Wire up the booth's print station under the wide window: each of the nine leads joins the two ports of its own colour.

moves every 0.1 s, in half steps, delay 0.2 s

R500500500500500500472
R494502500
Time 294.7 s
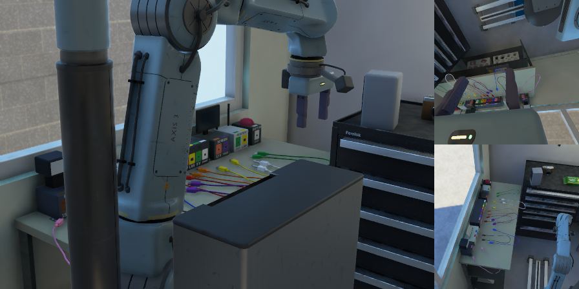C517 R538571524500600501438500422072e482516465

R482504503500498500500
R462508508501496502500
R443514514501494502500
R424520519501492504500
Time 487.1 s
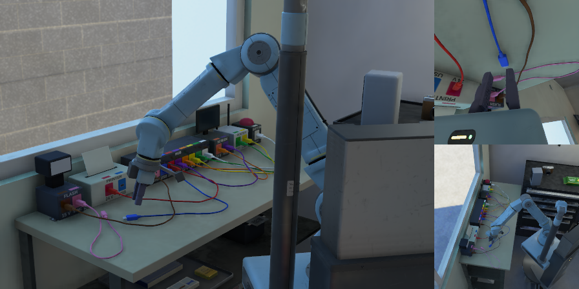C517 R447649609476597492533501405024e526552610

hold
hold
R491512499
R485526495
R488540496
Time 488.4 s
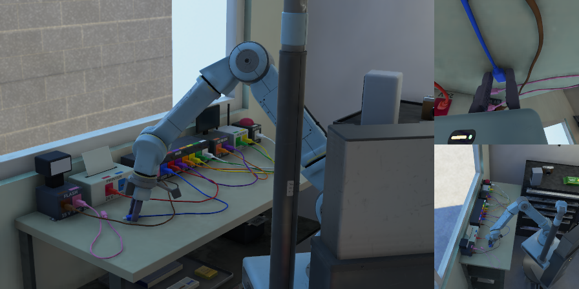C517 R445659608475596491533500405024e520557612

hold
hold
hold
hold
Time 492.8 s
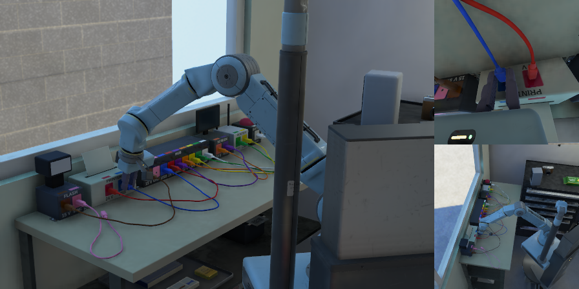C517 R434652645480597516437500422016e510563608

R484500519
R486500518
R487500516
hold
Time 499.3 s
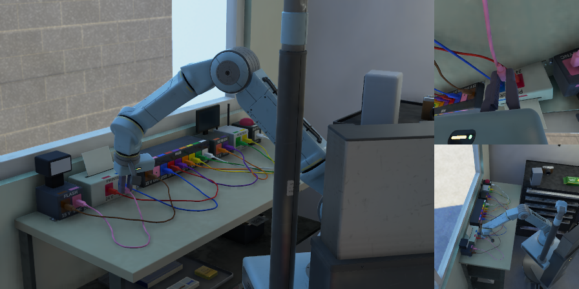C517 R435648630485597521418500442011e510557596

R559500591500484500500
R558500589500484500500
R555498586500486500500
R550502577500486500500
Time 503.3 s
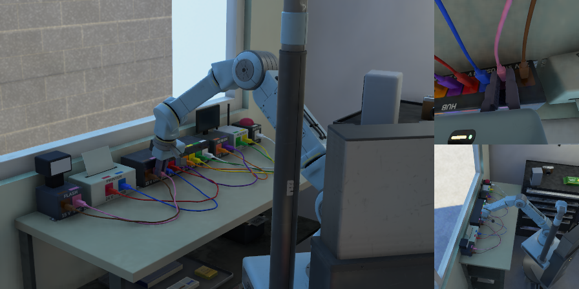C517 R455652674480597516438500422011e523563625

hold
hold
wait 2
R502480499
R504462499
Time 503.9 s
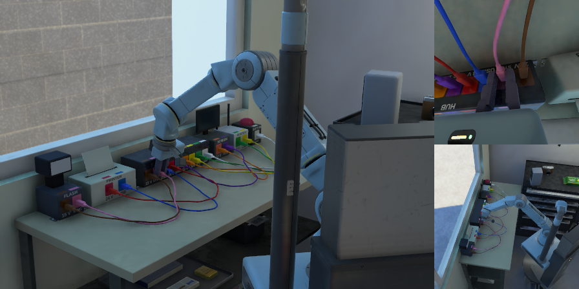C517 R455652674480597516438500422016e523563625

R510464494
R518474486500500500524
R536470471
R552460458
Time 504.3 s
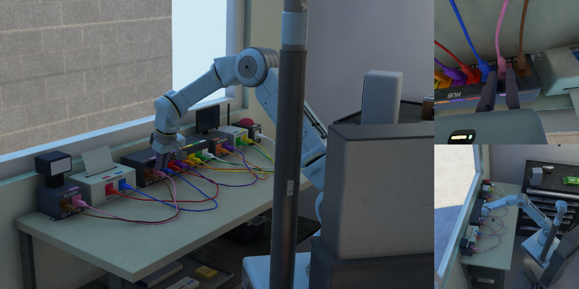C517 R456646673480597516438500422016e525560623

R564454449
R567454446
R565454447
R563456452
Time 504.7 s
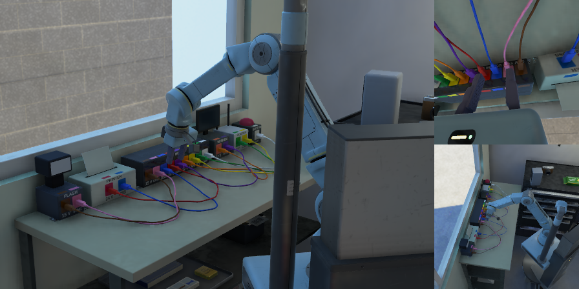C517 R466638665480597516438500422040e535550615

R547468462
R531480475
R513492489
hold
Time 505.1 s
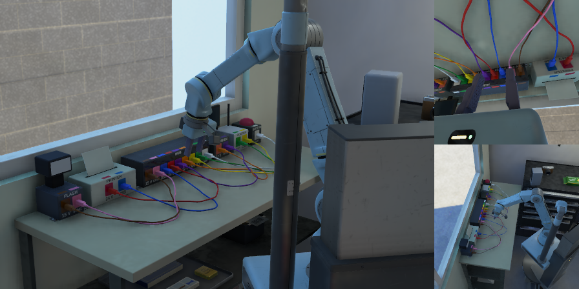C517 R479629655479597516438500422040e546540604

R500500500
hold
hold
hold
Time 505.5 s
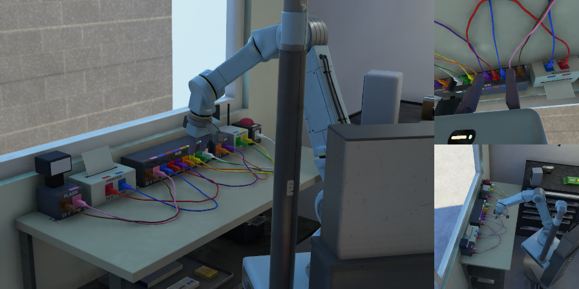C517 R481628653480597516438500422040e548539602

hold
hold
hold
hold
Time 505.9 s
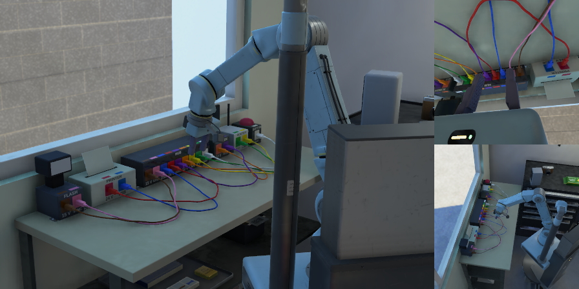C517 R481628653480597516438500422040e548539602

hold
hold
hold
hold
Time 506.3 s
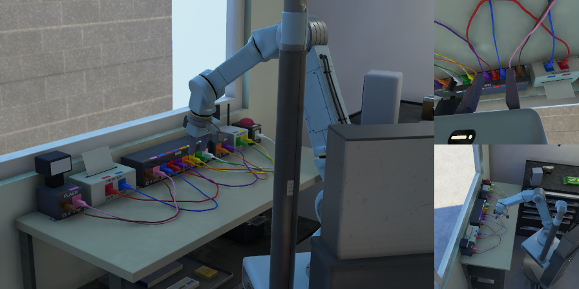C517 R481628653480597516438500422040e548539602

done
